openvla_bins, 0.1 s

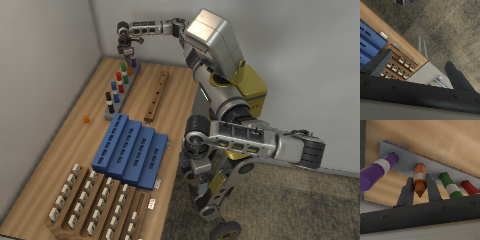R -286 -318 1690, 0 67 74, 38 68 -62, 25. L 44 165 925, 0 67 74, 34 70 -63, 110. Base. Camera 1159, 0 -67 -74

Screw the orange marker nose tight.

128 128 128 128 128 128 102 128 128 128 128 128 128 255 128 128 128
